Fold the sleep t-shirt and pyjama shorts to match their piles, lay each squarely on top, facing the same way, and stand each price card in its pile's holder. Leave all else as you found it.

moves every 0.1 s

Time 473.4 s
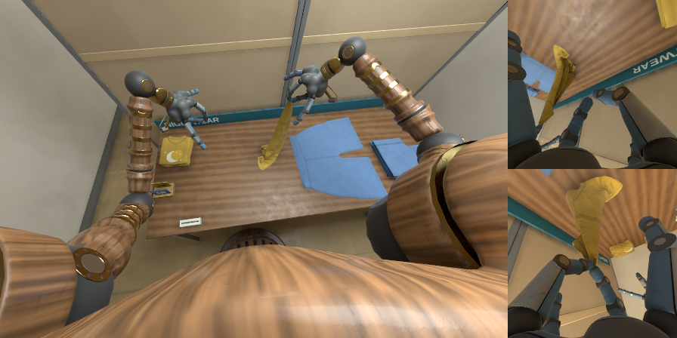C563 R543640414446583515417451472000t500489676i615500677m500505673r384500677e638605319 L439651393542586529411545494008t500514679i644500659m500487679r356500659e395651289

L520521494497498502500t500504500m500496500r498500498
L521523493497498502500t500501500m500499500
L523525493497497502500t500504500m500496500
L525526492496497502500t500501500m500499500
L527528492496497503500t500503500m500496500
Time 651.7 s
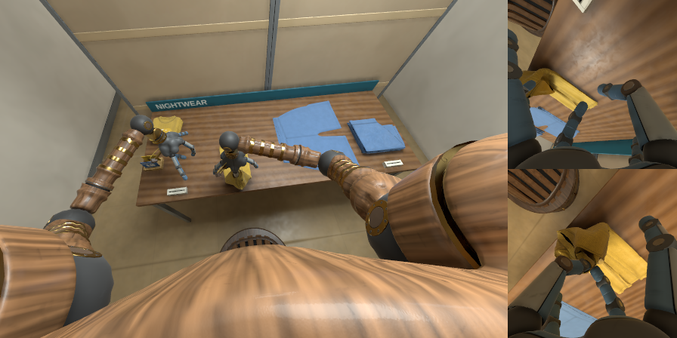C563 R474708357499600506484494598000t500489678i616500677m500507676r385500677e576644330 L407701376533594506407534485035t500527679i646500657m500473679r355500658e359635270

B525501500
B532501501
B538501501
B541501500
B541501500
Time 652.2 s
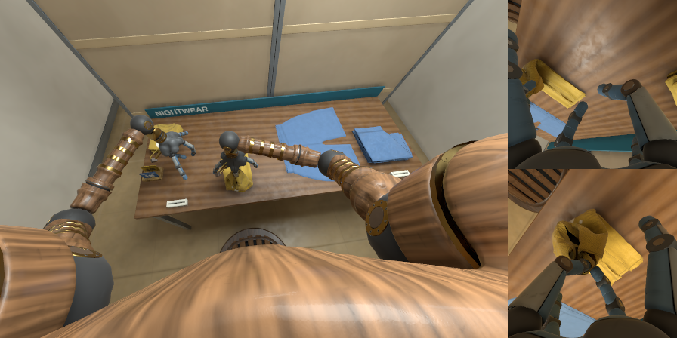C563 R474709357499600505484495598000t500489678i616500677m500507676r385500677e577644327 L407702375533594505407534485035t500527679i646500657m500473679r355500658e360634267

B537501501
B532501501
B525500500
B516500500
B507500500
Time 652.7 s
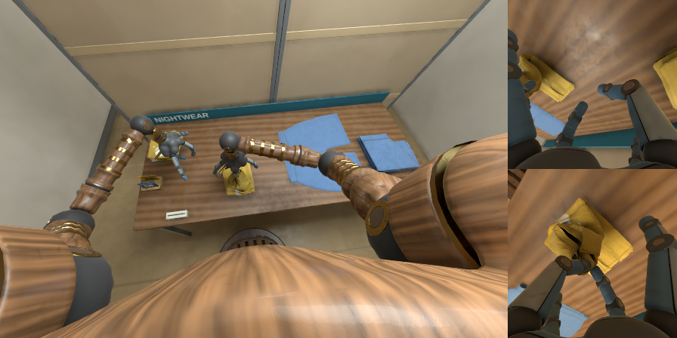C563 R475708355499600505484495599000t500489678i616500677m500507676r385500677e577644327 L407702374533594505407534485035t500527679i646500657m500473679r355500658e360635267

hold
hold
hold
hold
hold
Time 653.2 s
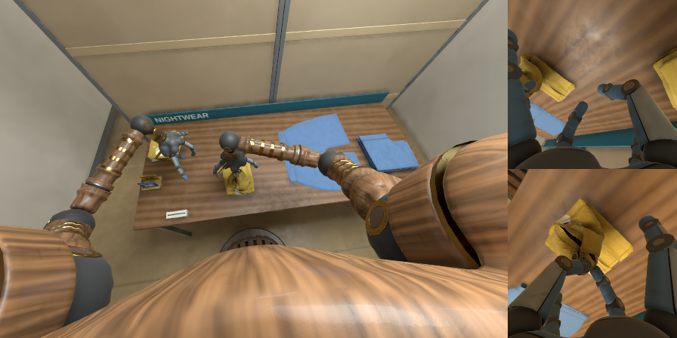C563 R474708357499600506484494598000t500489678i616500677m500507676r385500677e576644330 L407702375533594505407534485035t500527679i646500657m500473679r355500658e360635270

hold
hold
hold
hold
hold
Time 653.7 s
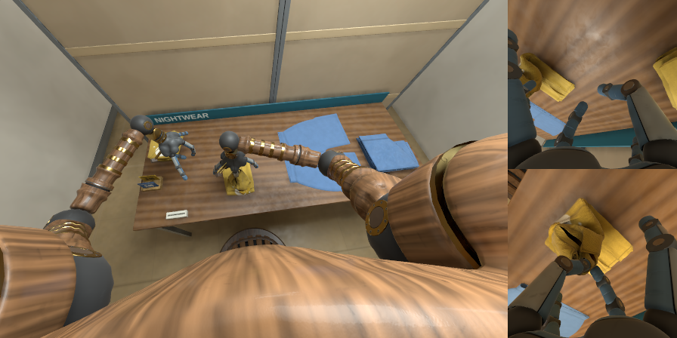C563 R474708357499600506484494598000t500489678i616500677m500507676r385500677e576644330 L407702375533594505407534485035t500527679i646500657m500473679r355500658e360635269

hold
R501500501499500500500
R500501503498500500500
R500501504497500500500
R500501505497500500500
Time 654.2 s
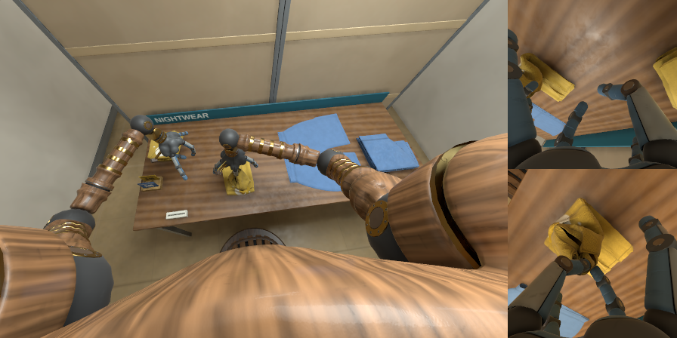C563 R474709358500600502484498599000t500489678i616500677m500507676r385500677e575644330 L407702375533594505407534485035t500527679i646500657m500473679r355500658e360635269

R500503505496500499500
R500504506496500499500
R500505509495500499500
R499505510494500500500
R499506511493500500500
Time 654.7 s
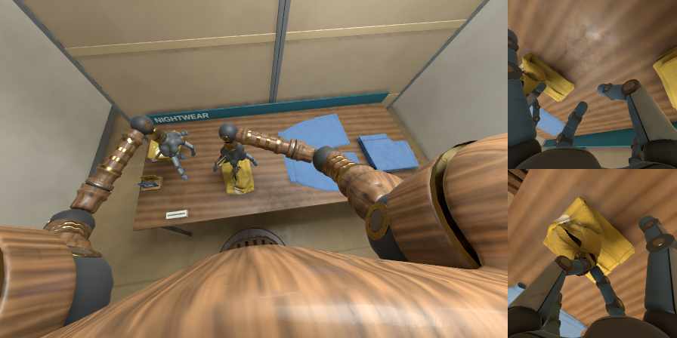C563 R473712363501600492484508598000t500489678i616500677m500507676r385500677e571642333 L407702375533594505407534485035t500527679i646500657m500473679r355500658e360635269

R499507513492500499500
R498509514492501499500
R498510515492501499500m500467473
R498510515492500499500
R498510515492500499500
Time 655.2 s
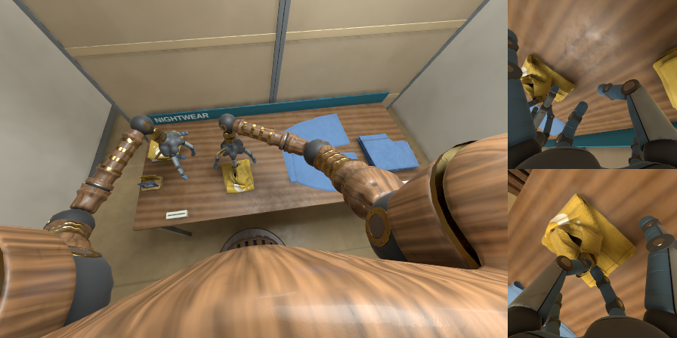C563 R472718370504597475485525596000t500488678i616500677m500507676r385500677e562638338 L407702375533594505407534485035t500527679i646500657m500473679r355500658e360635269

R498511515492500499500
R498511514493500499500
R498510512494500499500
R499509512494500499500
R500509511495500500500
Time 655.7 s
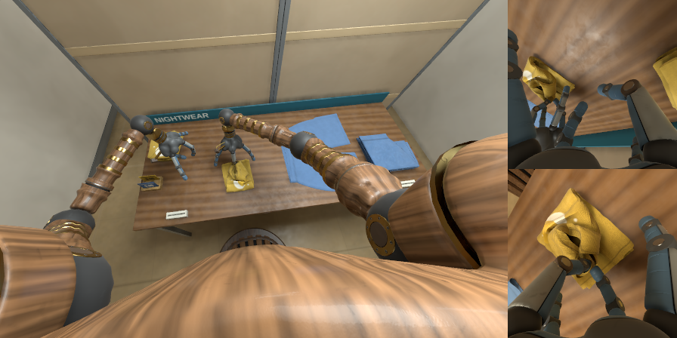C563 R470724378506592462485539591000t500488678i616500677m500507676r385500677e547632342 L407702375533594505407534485035t500527679i646500657m500473679r355500658e360635269

R500508509496500500500
R500506507497500499500
R499505506497500499500
R500504504498500500500
R500502504499500500500
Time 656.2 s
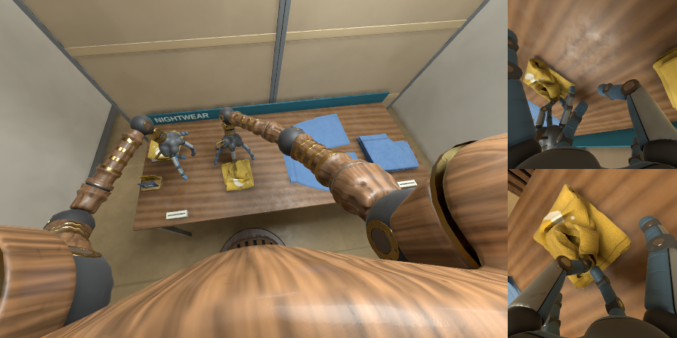C563 R470727382507589456486545588000t500488678i616500677m500507676r385500677e536628344 L408702375533594505407534485035t500527679i646500657m500473679r355500658e360635269

R501501501
R502500499500500500500
hold
hold
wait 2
R501498498
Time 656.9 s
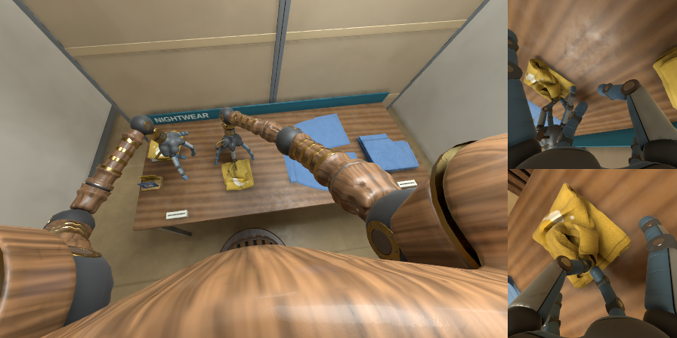C563 R470728382507589455486545588000t500488678i616500677m500507675r385500677e534627344 L407702375533594505407534485035t500527679i646500657m500473679r355500658e360635269

hold
hold
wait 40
R501500500
R501502502
R500504504
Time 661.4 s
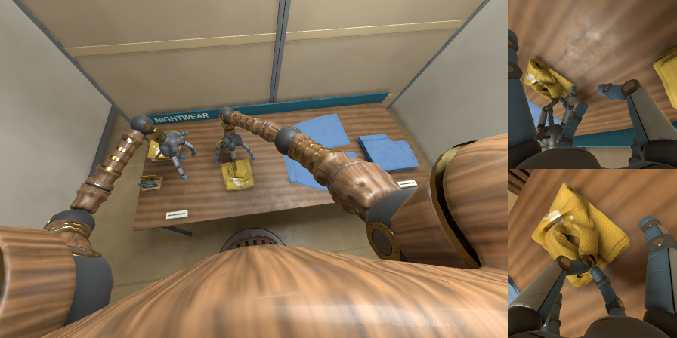C563 R469728383507589455486546588000t500488678i616500677m500507675r385500677e532626344 L407702375533594505407534485035t500527679i646500657m500473679r355500658e360635269

R500505505
R500504504
R501503503
hold
hold
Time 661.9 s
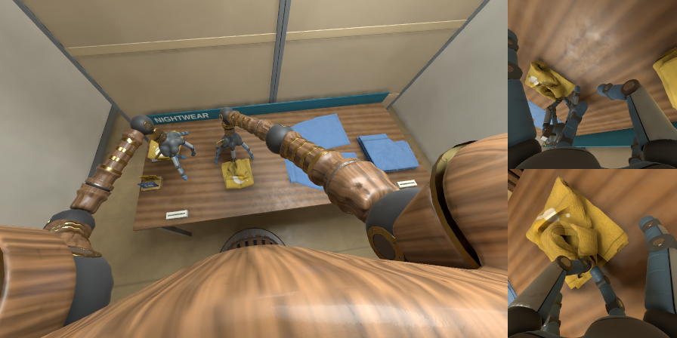C563 R469731385507589455486546588000t500488678i616500677m500507675r385500677e524623343 L408702375533594505407534485035t500527679i646500657m500473679r355500658e360635269

hold
hold
hold
hold
R502499499
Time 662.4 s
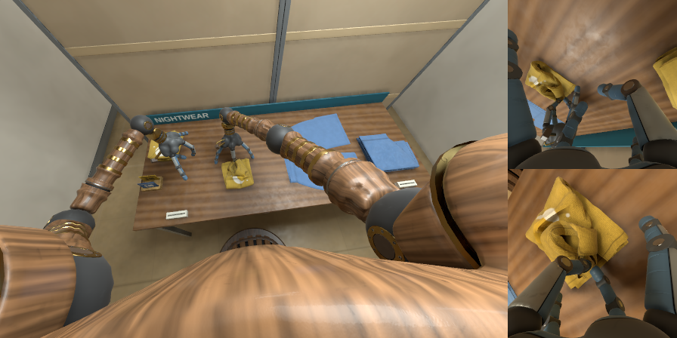C563 R469731385507589455486545588000t500488678i616500677m500507675r385500677e524623343 L407702375533594505407534485035t500527679i646500657m500473679r355500658e360635269

R502499500501500500500t500520487i508500496m500476482r492500496
R501498500t500506496i517500491m500494496r480500489
R502498500502500501500t500497501i522500487m500508503r479500488
R502498501502500501500t500496501i520500487m500510503r484500489
R502499501502500500500t500492501i515500488m500515504r486500489
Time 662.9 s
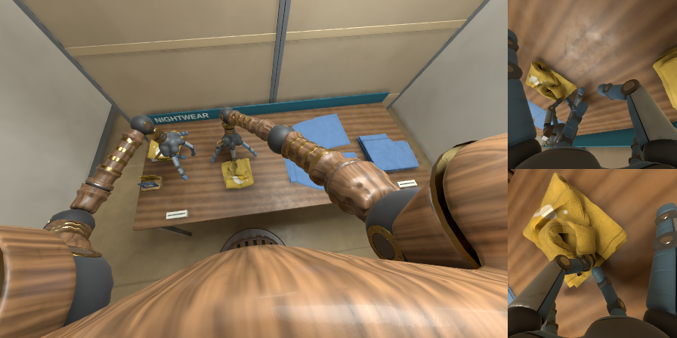C563 R469732387507590457485543589009t500485679i640500663m500514678r363500665e525624344 L407702375533594505407534485035t500527679i646500657m500473679r355500658e360635269

R501499501502500500500t500496501i509500492m500507502
R501499501t500494500m500506501
R502498500501500501500t500498500i505500496m500502500
R501498499t500496500i505500496m500503500
R502499499501500500500
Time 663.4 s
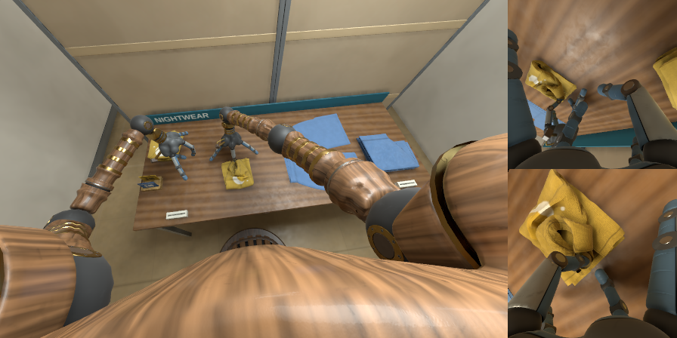C563 R468732388506591459485541590023t500478679i644500659m500522679r355500658e526624344 L407702375533594505407534485035t500527679i646500657m500473679r355500658e360635269

Ri503500497
hold
hold
hold
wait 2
R503498497
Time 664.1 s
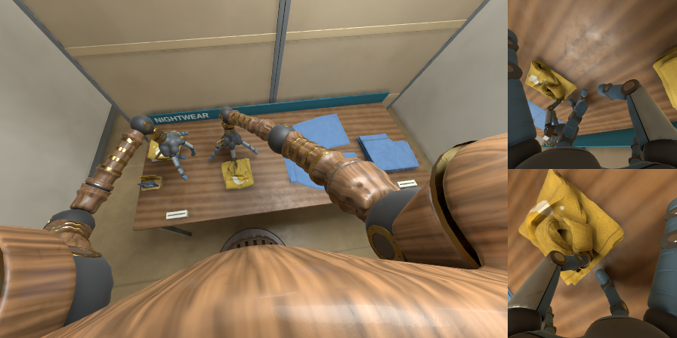C563 R468732388507591460485541590025t500477679i646500657m500522679r355500658e526624344 L408702375533594505407534485035t500527679i646500657m500473679r355500658e360635269

hold
R502498498
hold
hold
R501495500501500500500
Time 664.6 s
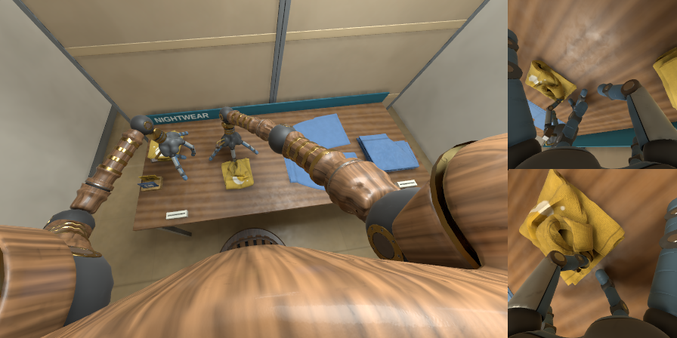C563 R468731388507591460485541590025t500477679i646500657m500522679r355500658e527624344 L408702375533594505407534485035t500527679i646500657m500473679r355500658e360635269

R501490503503500501500
R501485506504500501500e514496506
R502482507505500501500
R501480506506499502500
R500481503506497502500t500501500m500499500
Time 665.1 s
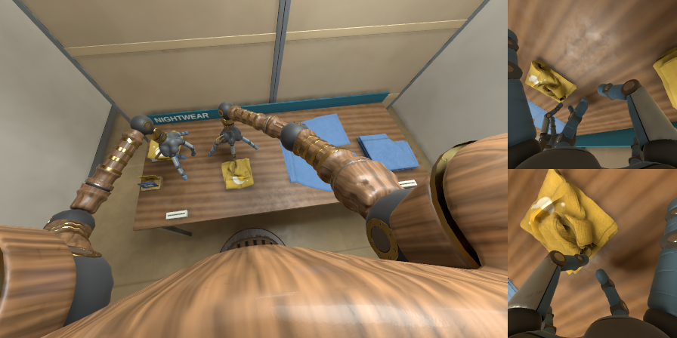C563 R468723392505595469483531593025t500477679i646500657m500522679r355500658e538624347 L407702375533594505407534485035t500527679i646500657m500473679r355500658e360635269

R501481500505494502500
R501481498505491503500t500502500
R501482496505489504500
R502484496505489504500m500499500
R502487495504490503500
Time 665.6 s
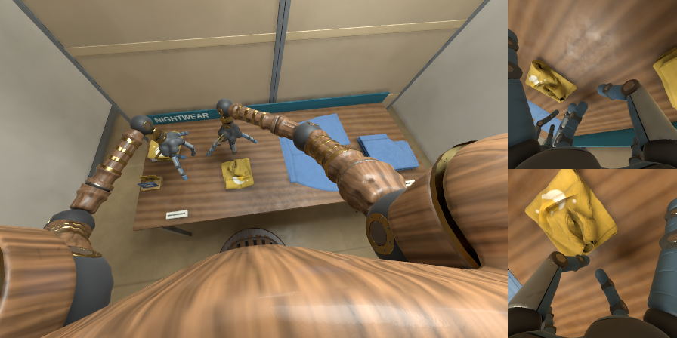C563 R468714392504598480465520591022t500479679i646500657m500521679r355500658e550626348 L407702375533594505407534485035t500527679i646500657m500473679r355500658e360635269

R502490494504490503500e511497503
R502493494503492502500e509498501
R502496494502494502500t500501500m500499500e506500500
R502498494502495502500
R502498496502496501500
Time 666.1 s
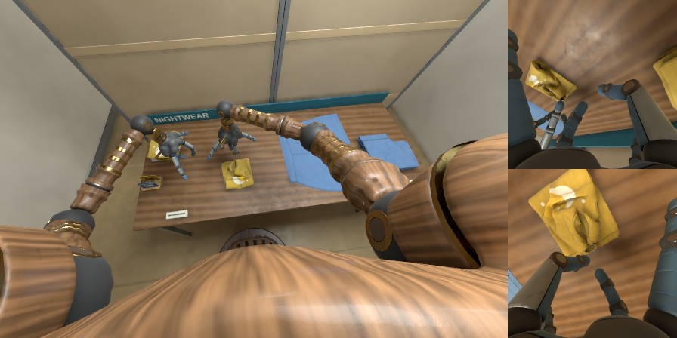C563 R468711389502599486452513587020t500480679i646500657m500520679r355500658e556626348 L407702375533594505407534485035t500527679i646500657m500473679r355500658e360635269

R502499497
hold
hold
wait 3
R501499500
hold
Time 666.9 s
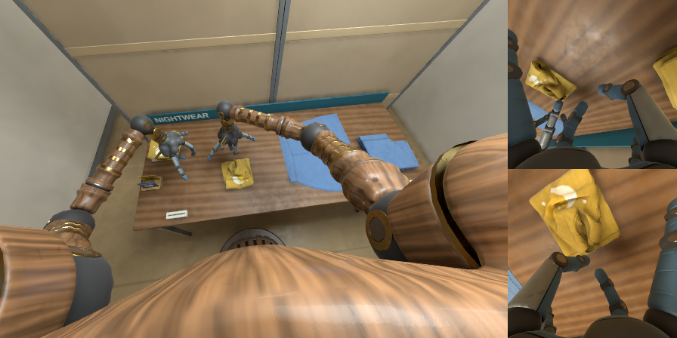C563 R468712389502599486451513586020t500480679i646500657m500520679r355500658e557626347 L407702375533594505407534485035t500527679i646500657m500473679r355500658e360635269

hold
R501499498500498501500
R501499498500496501500t500501500m500499500
R502500497500495501500
R502500497500494501500m500498499
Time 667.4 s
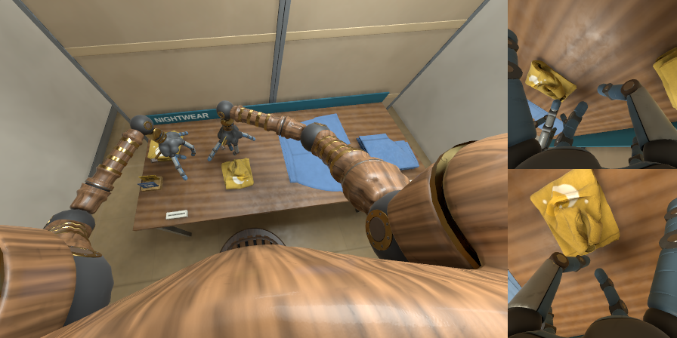C563 R468712389502599486447513584019t500481679i646500657m500520679r355500658e557626347 L407702375533594505407534485035t500527679i646500657m500473679r355500658e360635269

R501500497500493501500m500499500
R501499497500492501500t500501499m500499499
R502499496501490501500t500501500m500499500
R502499495501489501500
R501499495500488501500t500504498i498500502m500494497r501500501
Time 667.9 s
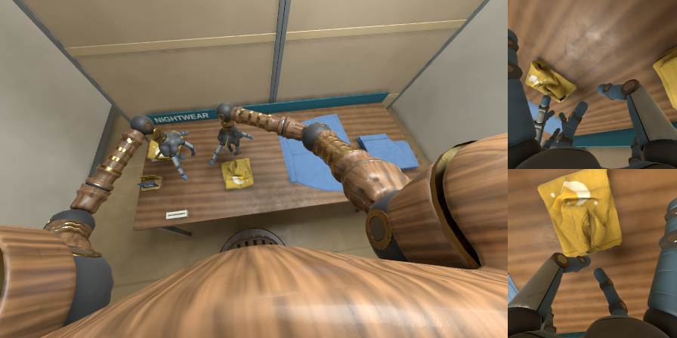C563 R469712387502599487433511573016t500482679i646500657m500518679r355500658e559626347 L407702375533594505407534485035t500527679i646500657m500473679r355500658e360635269

R502500495500487502500t500502500i500500501m500498500r499500500
R502500494500485502500t500504498i499500501m500494497r501500501
R502500493500484502500t500509495i496500504m500488493r506500505e501495503
R502499494500483502500t500501500i500500499m501500500r501500500
R503500494501483502500t500505498i499500500m500493497r499500499
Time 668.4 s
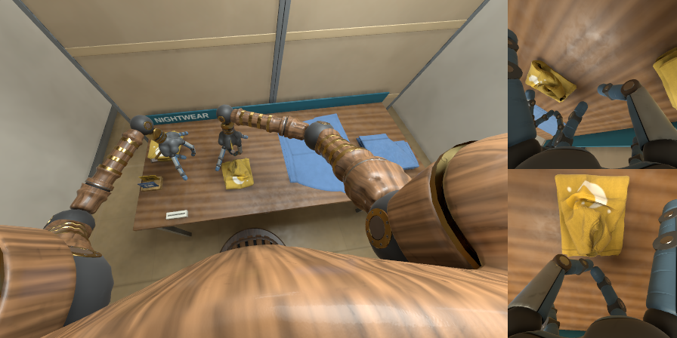C563 R469712385503599488414508551000t500490675i642500661m500508674r361500664e560625348 L407702375533594505407534485035t500527679i646500657m500473679r355500658e360635269

R502500494501483502500t500495504i504500497m500507505r493500494
R502500493500483502500t500499500i502500499m500501500
R502499494500483502500t500508496i496500503m500489494r498500498
R502499494500484502500t500503501i501500500m500499502r497500497
R502500494500485502500t500500503m500502504r497500497e501495504
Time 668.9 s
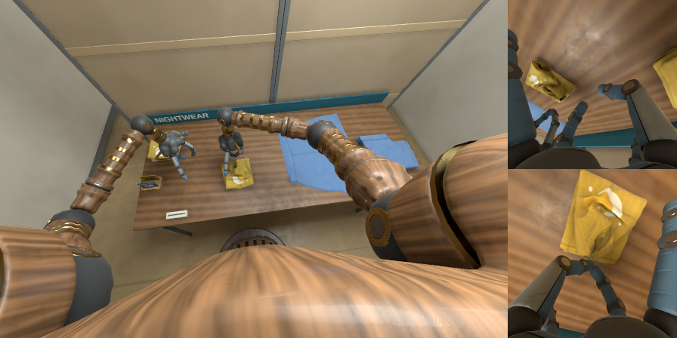C563 R469713382502599490402504520000t500491676i642500661m500507675r359500662e563624349 L407702375533594505407534485035t500527679i646500657m500473679r355500658e360635269

R502500494500486502500t500500503m500502504
R502499495500487502500t500504501m500498502
R502499495500489501500m500495500
R502500496500491501500t500506496i499500501m500491495r497500497
R501500497500491501500t500514491i494500505m500479487r501500501
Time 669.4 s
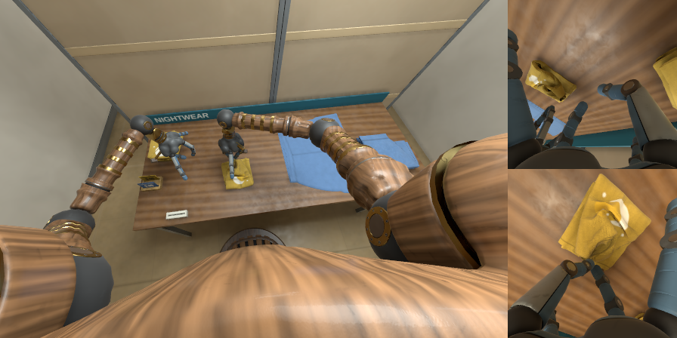C563 R470713379502600491400501497000t500492679i646500658m500509680r358500661e565623350 L407702375533594505407534485035t500527679i646500657m500473679r355500658e360635269

R501499497500492501500t500509495i492500506m500487493r509500507
R501499497501494501500t500504499i492500506m500495498r509500507
R502500497501495501500i492500506r505500504
R502499498500496501500t500503498i494500505m500495497r501500500
Ri495500504m500496497r497500498
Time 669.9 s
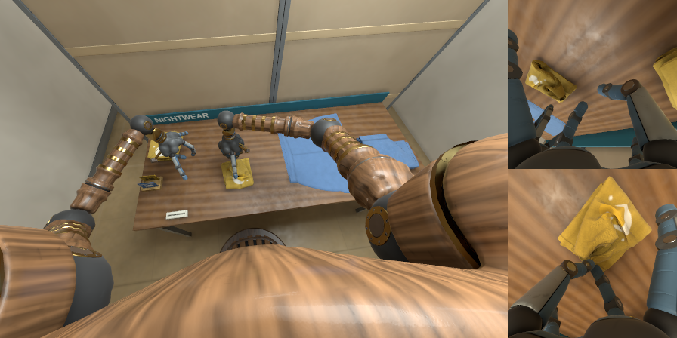C563 R470713378501600491401500485000t500493679i635500666m500508680r365500667e566623350 L407702375533594505407534485035t500527679i646500657m500473679r355500658e360635269

R501499499500499500500r496500497
Rm500495497
Rt500503498m500495497r496500497
hold
R501501497
